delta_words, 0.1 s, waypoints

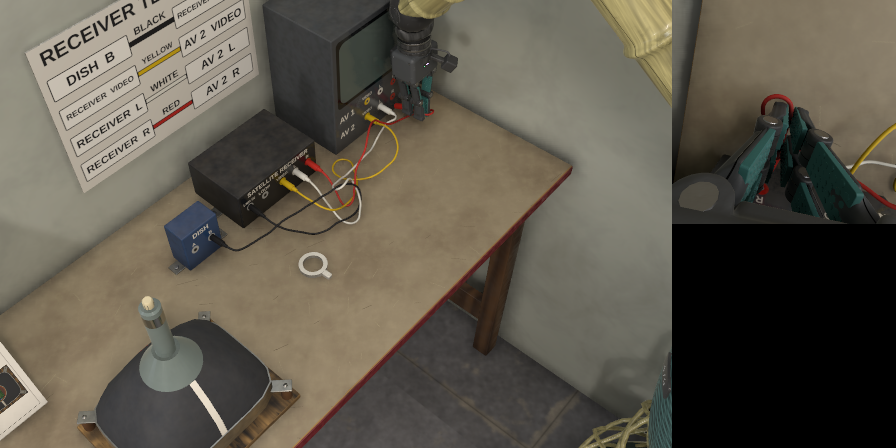R 128 1068 1196, 6 100 -5, -66 0 -75, 6. Base. Camera 1119, -2 77 64, 100 3 0

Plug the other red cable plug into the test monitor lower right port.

R away 2 tipleft 1 close 5 B500500500
